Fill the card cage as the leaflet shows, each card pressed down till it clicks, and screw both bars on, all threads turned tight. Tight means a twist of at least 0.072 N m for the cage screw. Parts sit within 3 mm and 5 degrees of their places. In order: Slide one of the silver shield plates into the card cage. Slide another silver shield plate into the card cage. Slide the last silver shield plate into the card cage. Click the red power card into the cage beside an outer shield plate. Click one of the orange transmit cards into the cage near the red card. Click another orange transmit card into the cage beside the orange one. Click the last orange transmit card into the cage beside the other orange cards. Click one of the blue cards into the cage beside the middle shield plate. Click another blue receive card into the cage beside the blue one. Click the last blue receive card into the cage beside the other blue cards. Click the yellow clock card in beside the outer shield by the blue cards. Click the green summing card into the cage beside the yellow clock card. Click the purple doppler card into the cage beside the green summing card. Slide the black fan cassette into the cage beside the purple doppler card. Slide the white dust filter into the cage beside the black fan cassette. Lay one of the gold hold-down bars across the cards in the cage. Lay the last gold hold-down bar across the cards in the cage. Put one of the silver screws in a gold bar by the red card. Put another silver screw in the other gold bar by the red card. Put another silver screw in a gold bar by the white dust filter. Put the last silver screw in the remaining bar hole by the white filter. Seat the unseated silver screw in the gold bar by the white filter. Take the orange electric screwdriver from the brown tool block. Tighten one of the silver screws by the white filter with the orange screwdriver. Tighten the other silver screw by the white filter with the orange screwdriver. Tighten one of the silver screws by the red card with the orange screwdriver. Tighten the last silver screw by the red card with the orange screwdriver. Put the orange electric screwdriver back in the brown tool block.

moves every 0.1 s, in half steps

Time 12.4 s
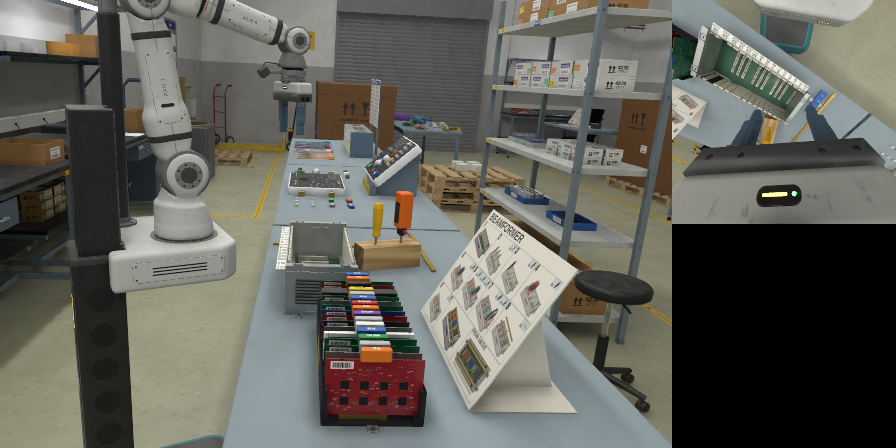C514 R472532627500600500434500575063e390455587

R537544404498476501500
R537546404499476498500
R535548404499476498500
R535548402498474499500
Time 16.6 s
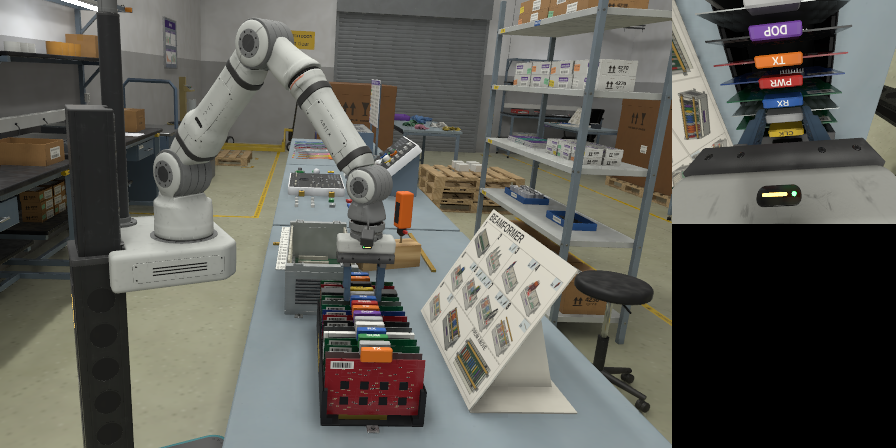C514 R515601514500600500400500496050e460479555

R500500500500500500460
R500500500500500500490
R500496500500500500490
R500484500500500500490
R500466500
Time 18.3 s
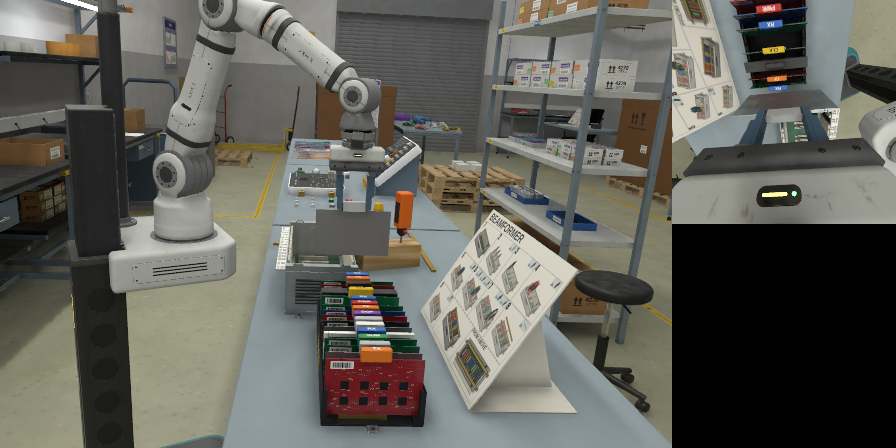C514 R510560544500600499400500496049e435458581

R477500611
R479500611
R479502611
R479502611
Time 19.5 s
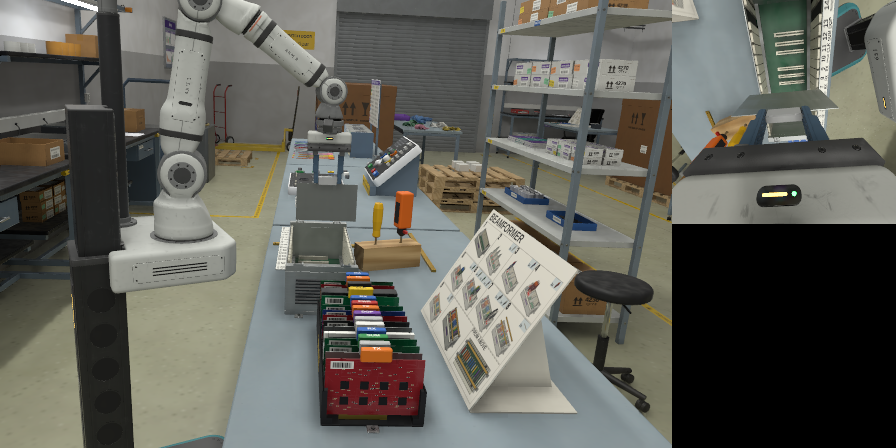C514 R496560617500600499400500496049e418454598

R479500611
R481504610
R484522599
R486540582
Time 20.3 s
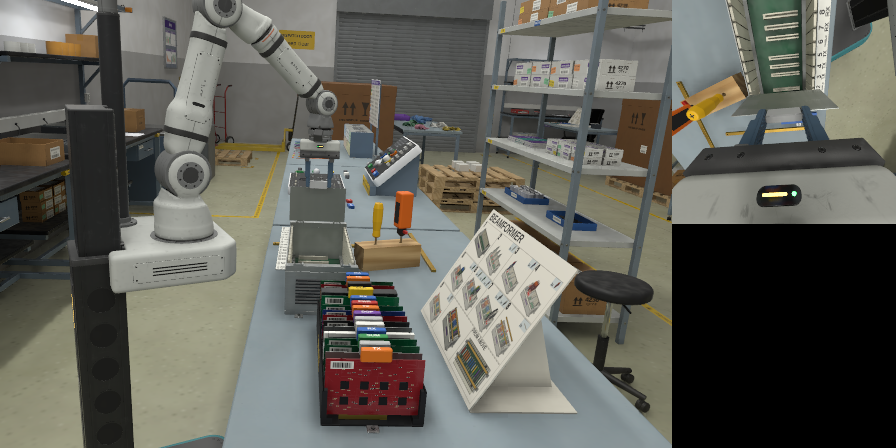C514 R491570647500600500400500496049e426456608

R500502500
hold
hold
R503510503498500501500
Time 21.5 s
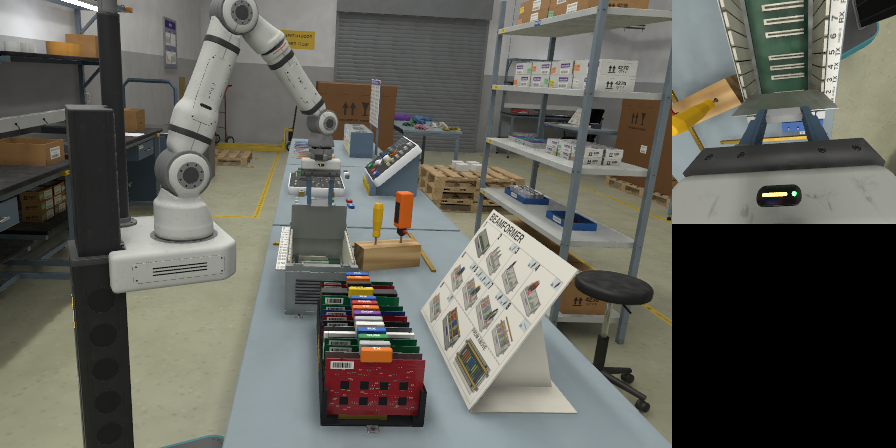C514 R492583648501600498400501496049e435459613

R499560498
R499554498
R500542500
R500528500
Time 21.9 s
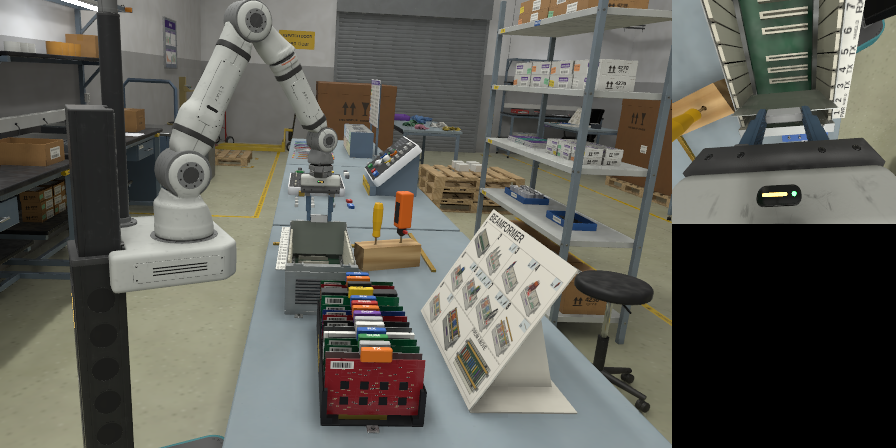C514 R492595648501600499400500496049e443463618

R500520500
R500516500
R500512500
R498506499
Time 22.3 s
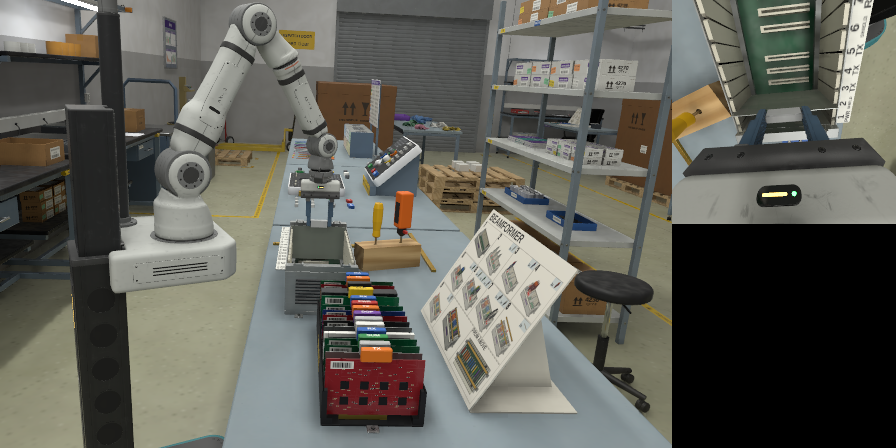C514 R492599648500600499400500496049e446464620

R498502499
hold
R500502500
R500498500
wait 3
R500500500500500500515
hold
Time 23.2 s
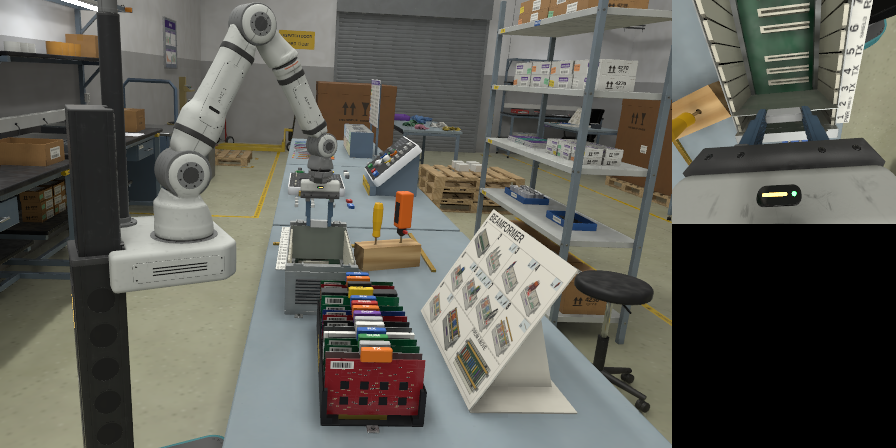C514 R492599648500600499400500496049e445464620

hold
hold
hold
hold
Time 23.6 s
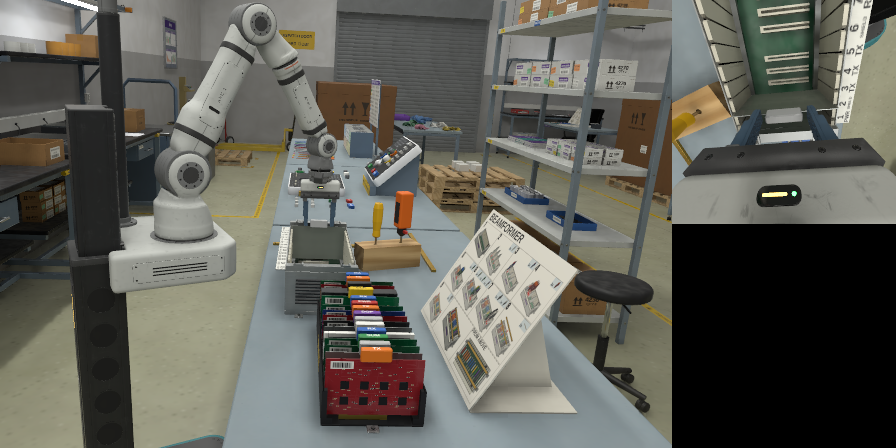C514 R492599648500600499400500496064e446464620

hold
R500488500
R499474498
R500448485
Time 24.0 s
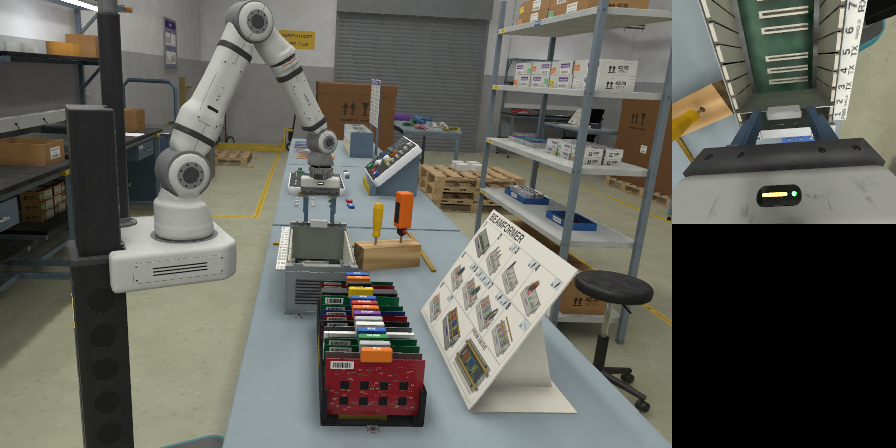C514 R492595648500600499400500496064e444463619

R504428468
R511438437
R513464408
R516484393
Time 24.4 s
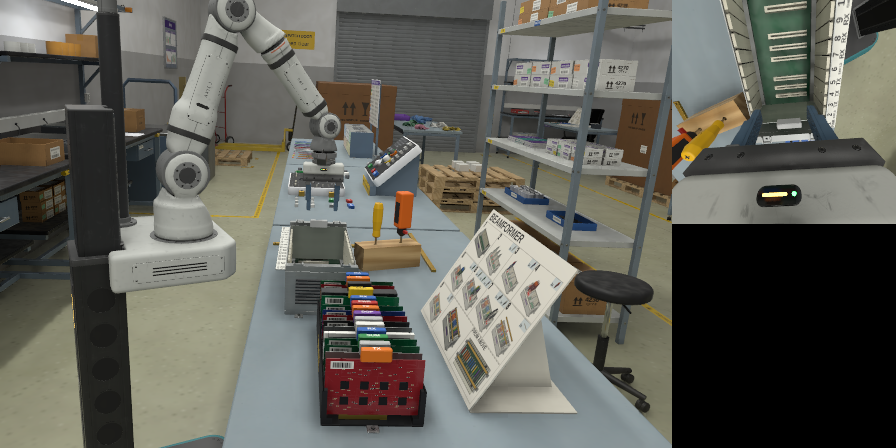C514 R494583632500600499400500496064e435458608

R517494390
R516500388
R516502388
R516502388
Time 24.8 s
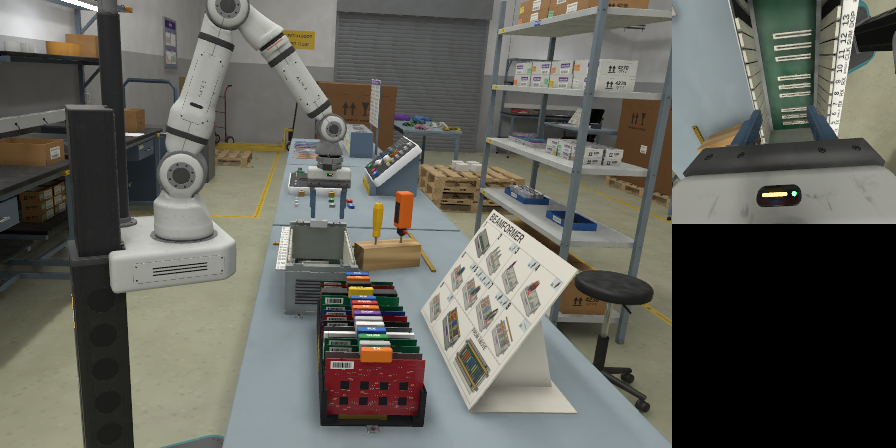C514 R498583611500600499400500496064e434457600

R516500388
R518500388
R518502388
R518502388500500500500
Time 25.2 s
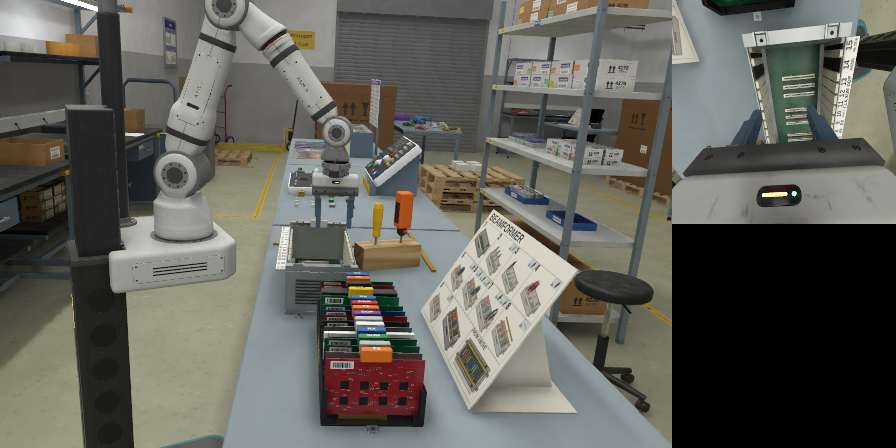C514 R501583586500600499400500496064e436458593

R516502388
R516502388
R518500388
R518500388
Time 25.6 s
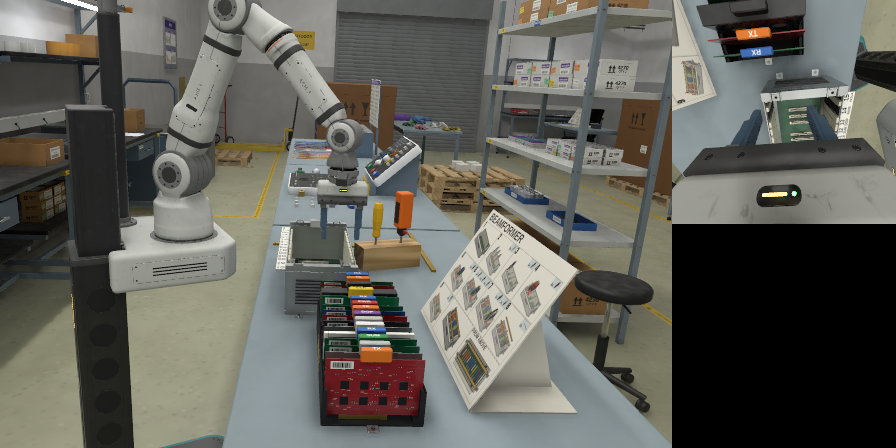C514 R505583559500600500400500496064e441460584

R518502388
R518502388
R518502388
R518502388
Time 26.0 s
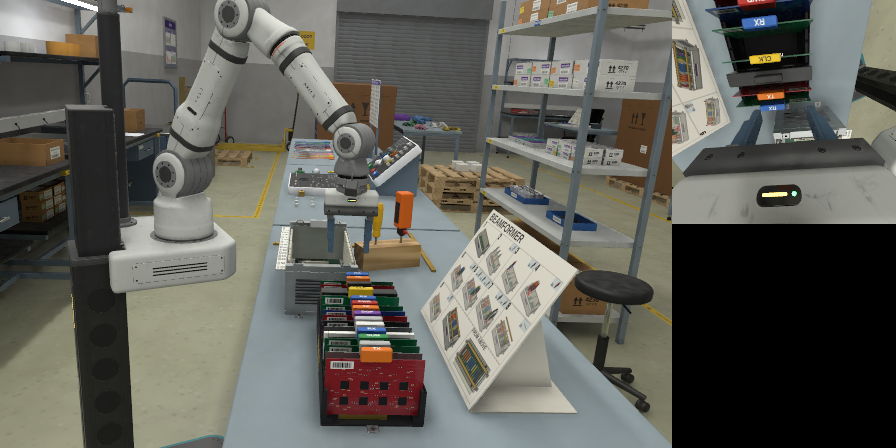C514 R509583535500600500400500496064e446464573

R518502388
R518502388500500500500
R518502388
R516508388
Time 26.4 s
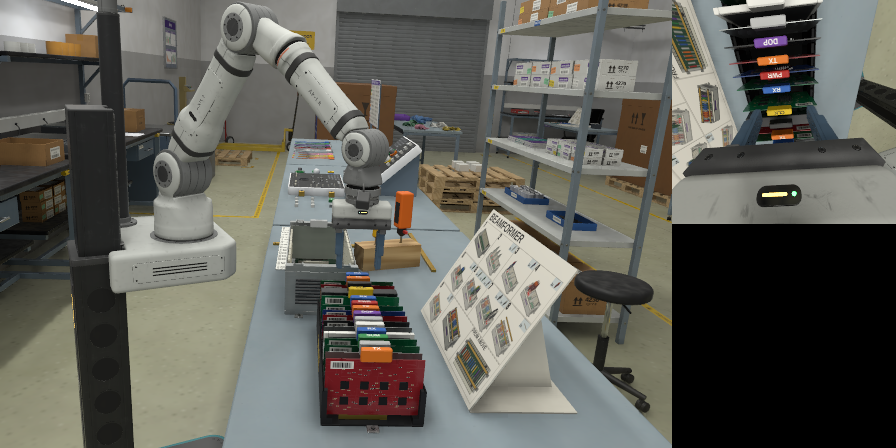C514 R513583510500600501400500496064e452471560

R517514390
R517522397
R514530403
R511528429
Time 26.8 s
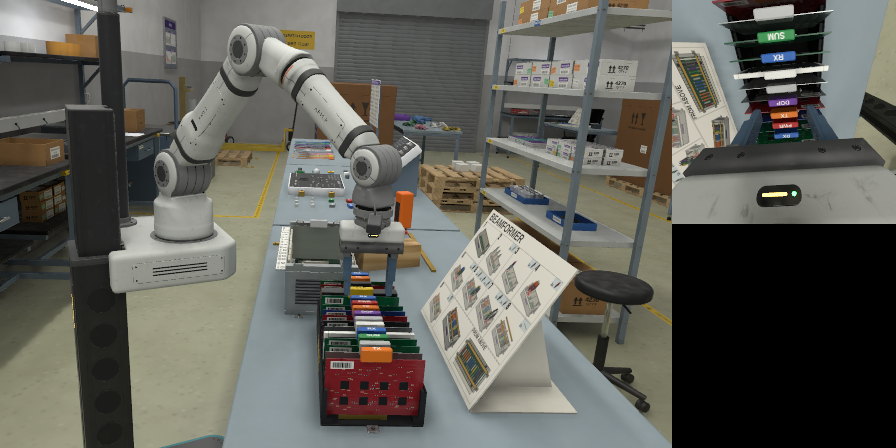C514 R516589488500600501400500496064e458482546

R507520457
R505510480
R502506493
hold
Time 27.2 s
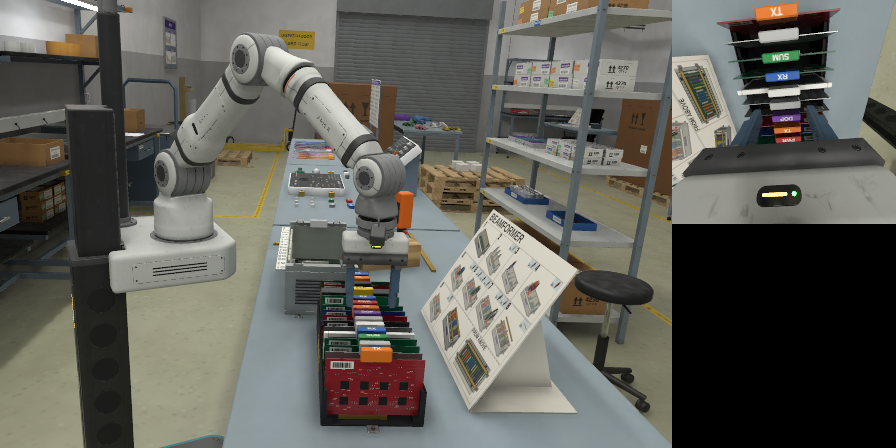C514 R517591484500600500400500496064e459487542

R500500500
hold
hold
R498508501
R498518501
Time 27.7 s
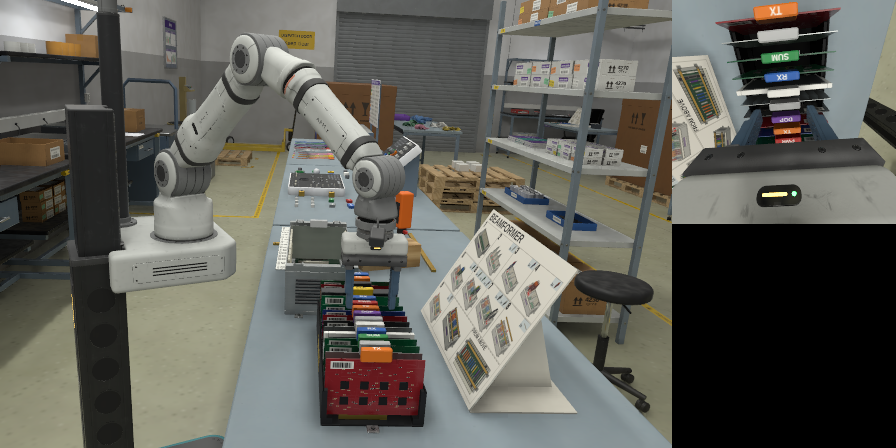C514 R516592484500600500400500496064e459487542

R498532499
R498538501
R498534501
R498524501
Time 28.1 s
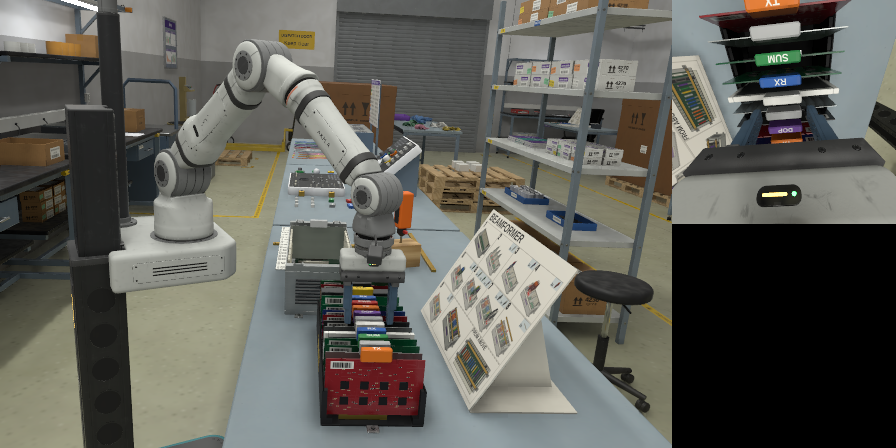C514 R516599484500600500400500496064e461490540

R498512501
hold
hold
R502500499500500500460
R502500499500500500460
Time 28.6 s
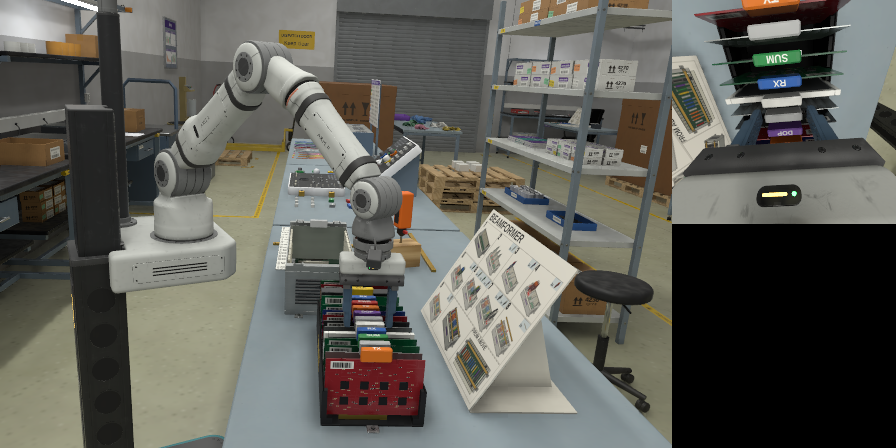C514 R516600484500600500400500496060e461490540

R500500500500500500460
R500498500500500500460
R500498500500500500490
R500500500500500500490
R500496500500500500490
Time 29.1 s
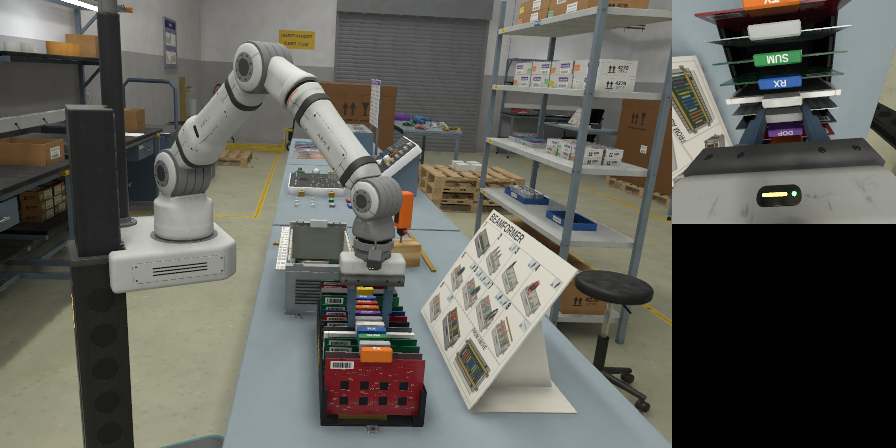C514 R516600484500600500400500496049e461490540

R500484500
R500468500
R498446501
R498426501
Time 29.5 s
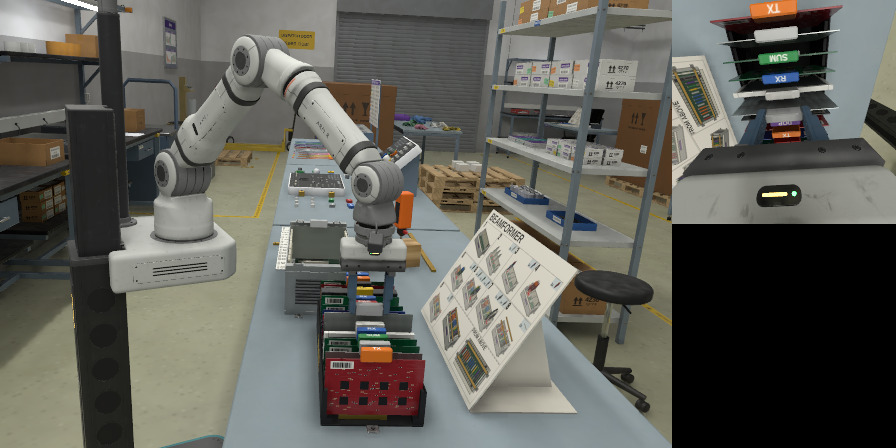C514 R516592484500600500400500496049e460487542

R500410500
R501400502
R498396509
R495400522
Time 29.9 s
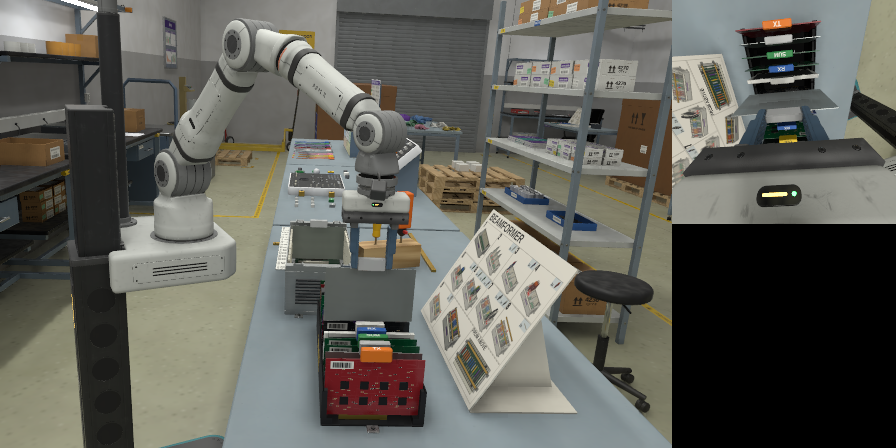C514 R516573485500600500400500496049e455480547

R491422554
R487450586
R483476602
R482492606
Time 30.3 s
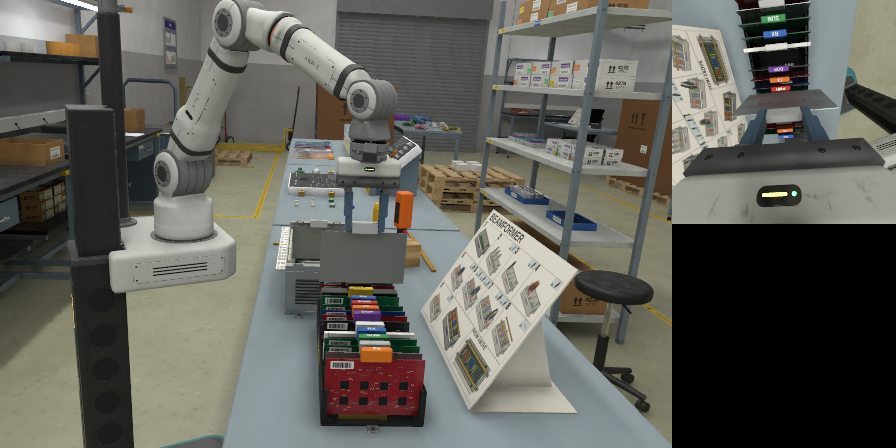C514 R513561504500600499400500496049e448469559

R483498608
R481498608
R481498608
R483500608
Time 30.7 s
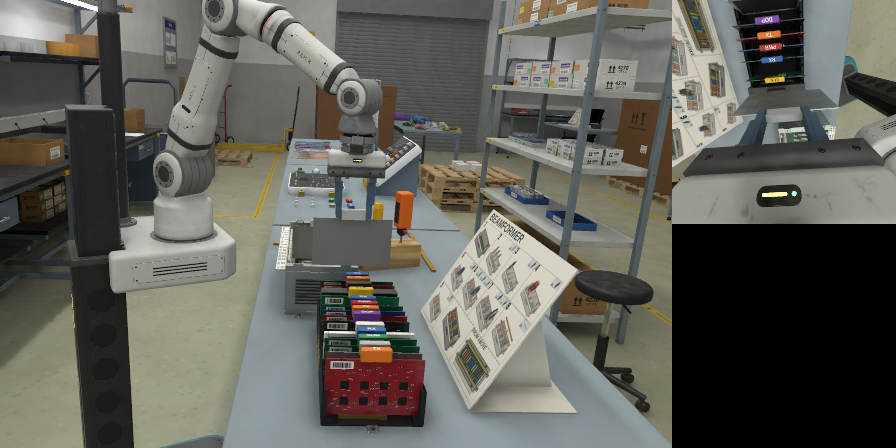C514 R509561528500600499400500496049e440462573

R482500606
R481498608
R481498608
R482498606
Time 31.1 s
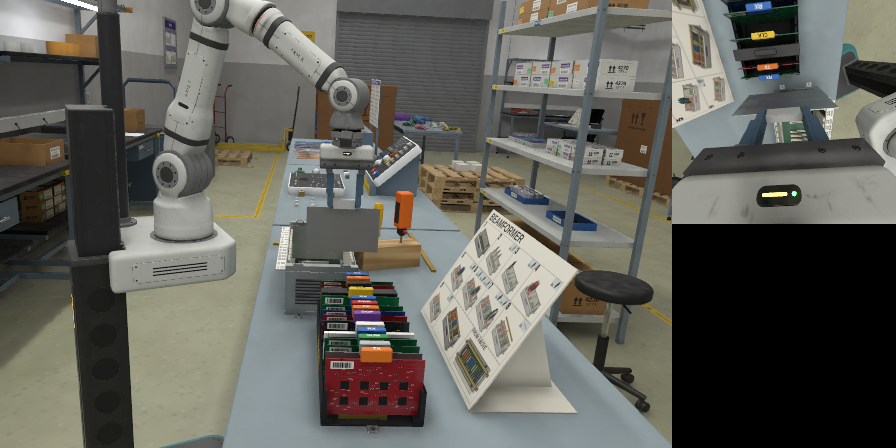C514 R505561552500600499400500496049e431457584

R482500606
R483500608
R483498608
R483498608
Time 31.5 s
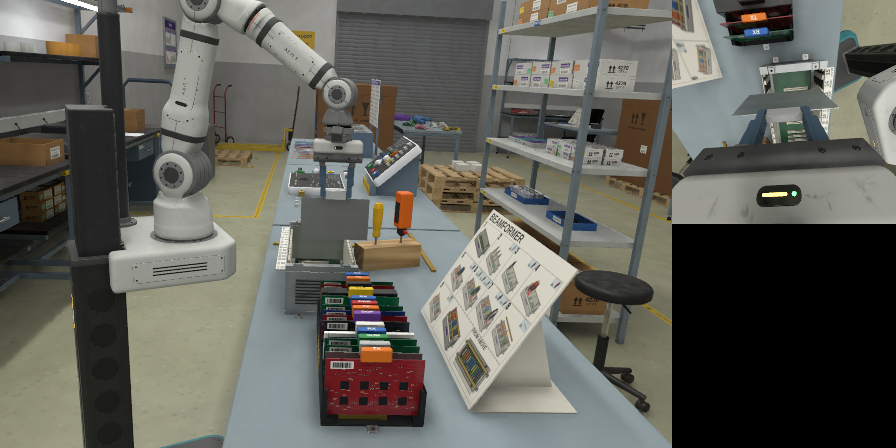C514 R501561575500600499400500496049e423455591

R484498605
R484498605
R483500608
R483500608
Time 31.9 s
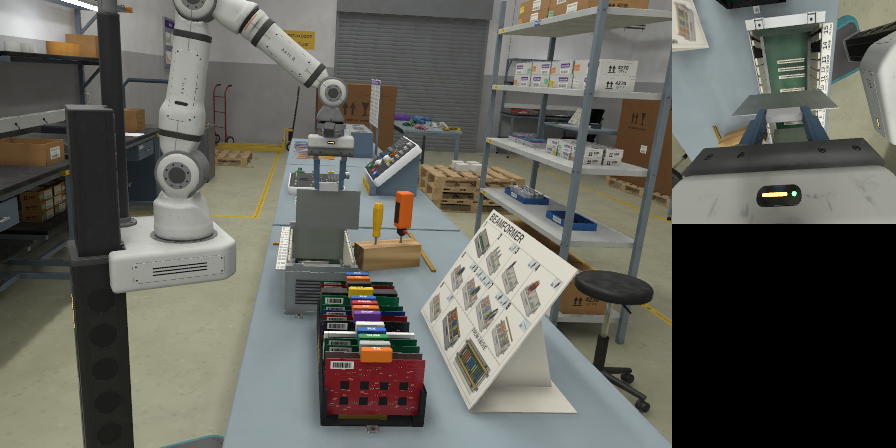C514 R497561599500600499400500496049e417454596

R484500607
R486502605
R487520594
R489540577
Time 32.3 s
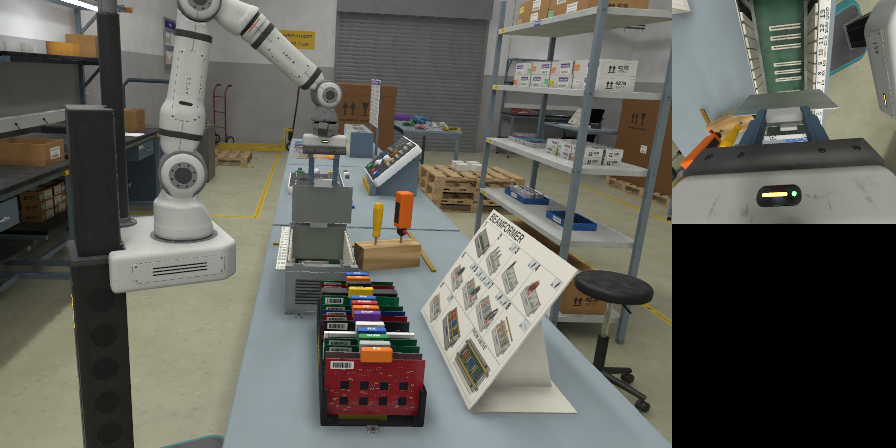C514 R493564620500600499400500496049e418454598

R494542547
R498532517
R501518502
R502506499
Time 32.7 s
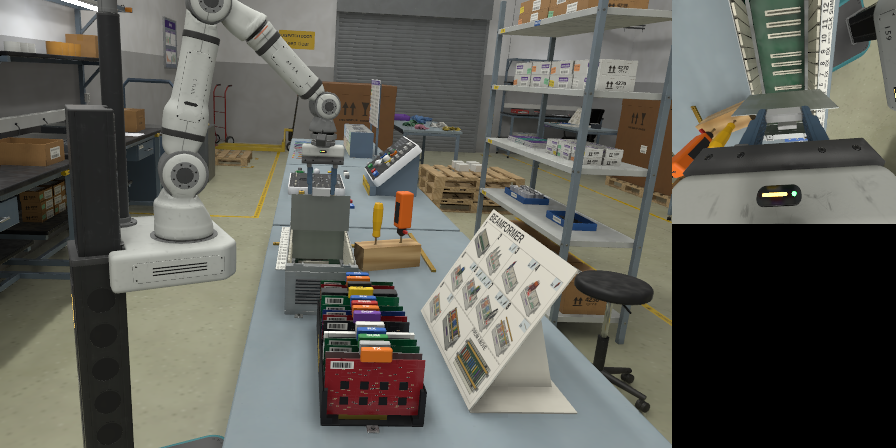C514 R493570624500600500400500496049e422455601

hold
hold
hold
R500510500498500501500
R500522500496500501500
